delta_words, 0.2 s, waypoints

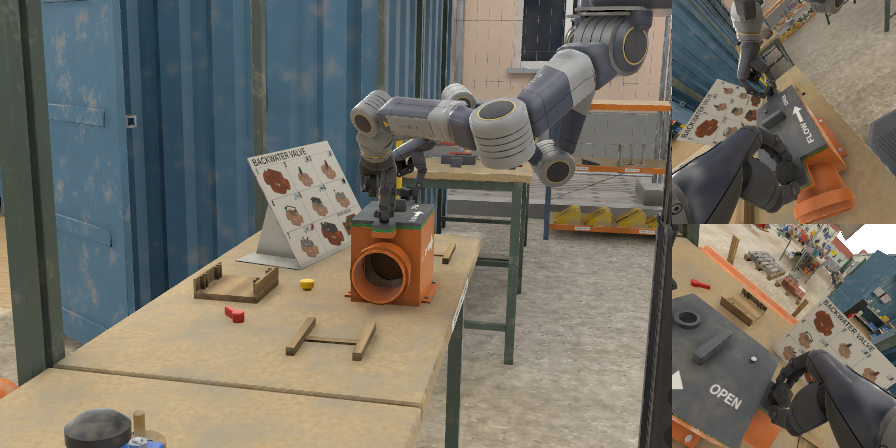R 163 338 1921, 0 100 -1, -98 0 22, 30, tips 16 25 124, 24 70 126, 6 70 125, -10 41 57, -22 41 51. L 102 338 1673, 0 100 -1, -14 -1 -99, 29, tips 17 -24 124, 24 -67 126, 7 -69 125, -10 -42 56, -22 -41 51. Base. Camera 544, 0 21 98, 100 0 0

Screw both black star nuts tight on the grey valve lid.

R left 1 away 2 tipaway 1 cw 49 close 1t500499500i501501500m500501500r500500500l500499500 L left 4 away 1 tipaway 1 cw 47 close 2t500501500i500499500m500499500r500500500l500500500 B499500500
